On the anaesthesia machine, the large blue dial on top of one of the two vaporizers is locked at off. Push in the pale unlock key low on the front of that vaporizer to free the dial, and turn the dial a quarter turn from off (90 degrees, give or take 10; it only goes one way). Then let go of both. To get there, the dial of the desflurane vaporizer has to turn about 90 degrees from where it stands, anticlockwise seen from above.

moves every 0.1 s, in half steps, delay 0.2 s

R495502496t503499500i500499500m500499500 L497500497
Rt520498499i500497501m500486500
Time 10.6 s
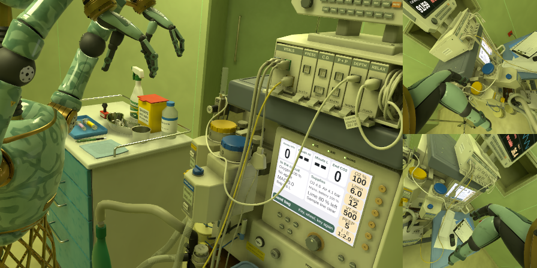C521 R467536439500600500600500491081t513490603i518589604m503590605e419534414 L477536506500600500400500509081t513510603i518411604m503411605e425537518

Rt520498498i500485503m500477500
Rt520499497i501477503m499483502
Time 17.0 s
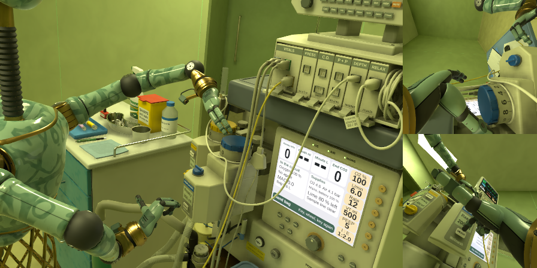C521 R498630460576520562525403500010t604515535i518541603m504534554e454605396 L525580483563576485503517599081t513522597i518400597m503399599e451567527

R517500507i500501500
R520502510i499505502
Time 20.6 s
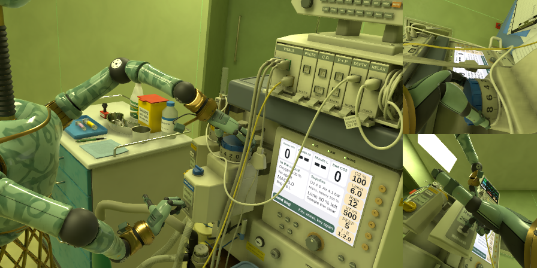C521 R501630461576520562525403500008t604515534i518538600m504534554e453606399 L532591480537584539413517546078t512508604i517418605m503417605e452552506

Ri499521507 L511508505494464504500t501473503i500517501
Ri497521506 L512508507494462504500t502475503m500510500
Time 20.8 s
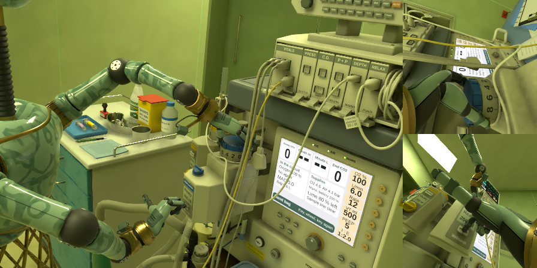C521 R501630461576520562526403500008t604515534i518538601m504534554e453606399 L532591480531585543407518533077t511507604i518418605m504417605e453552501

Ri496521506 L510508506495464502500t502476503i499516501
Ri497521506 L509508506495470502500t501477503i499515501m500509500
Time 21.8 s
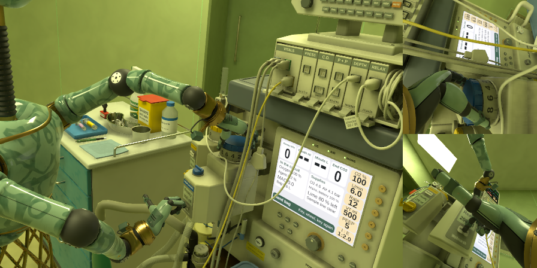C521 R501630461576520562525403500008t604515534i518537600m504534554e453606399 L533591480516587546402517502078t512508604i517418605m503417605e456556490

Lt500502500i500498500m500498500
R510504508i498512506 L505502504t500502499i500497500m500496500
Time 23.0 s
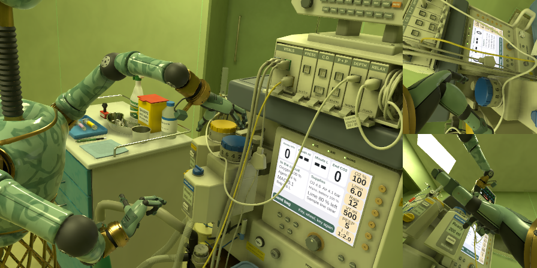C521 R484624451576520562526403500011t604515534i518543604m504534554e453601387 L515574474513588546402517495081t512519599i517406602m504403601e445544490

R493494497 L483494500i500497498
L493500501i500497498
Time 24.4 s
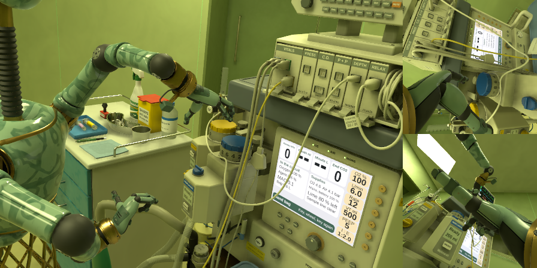C521 R482623451576520562526403500010t604515534i518542603m504534554e453600385 L512573474512588546402517493081t513518599i517406602m504403601e442541491

hold
hold
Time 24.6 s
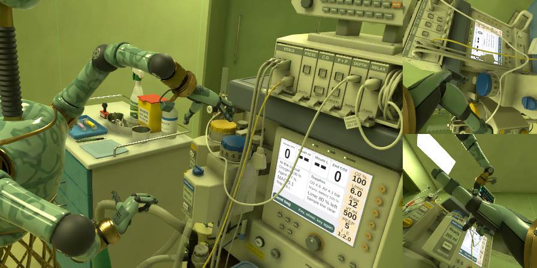C521 R482623451576520562526403500010t604515534i518542603m504534554e453600385 L512572474512588546402517493081t513518599i517406602m504403601e442541491

hold
hold
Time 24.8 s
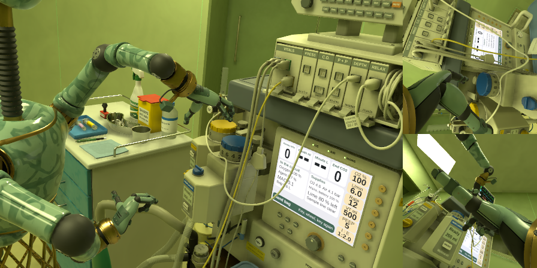C521 R482623451576520562526403500010t604515534i518542603m504534554e453600385 L512572474512588546402517493081t513518599i517406602m504403601e442541491

hold
hold
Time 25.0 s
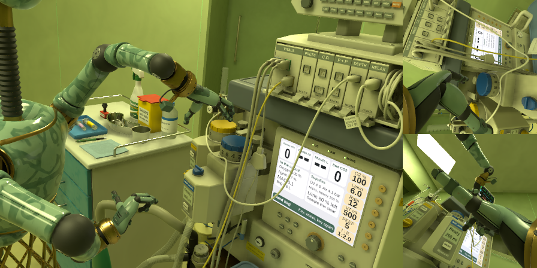C521 R482623451576520562526403500010t604515534i518542603m504534554e453600385 L512573474512588546402517493081t513518599i517406602m504403601e442541491

hold
hold
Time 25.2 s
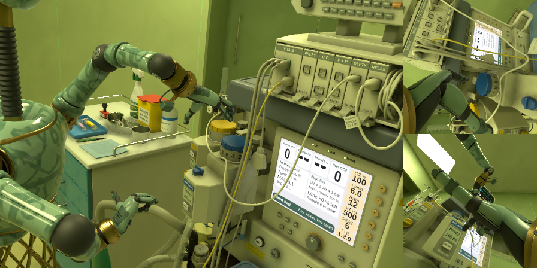C521 R482623451576520562526403500010t604515534i518542603m504534554e453600385 L512573474512588546402517493081t513518599i517406602m504403601e442541491

hold
hold
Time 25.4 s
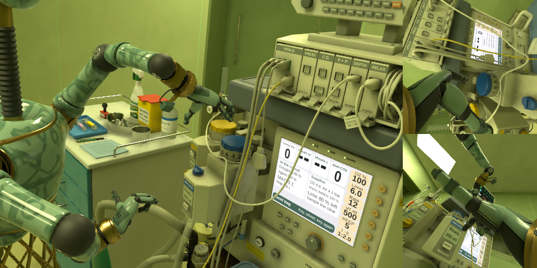C521 R482623451576520562526403500010t604515534i518542603m504534554e453600385 L512572474512588546402517493081t513518599i517406602m504403601e442541491

done
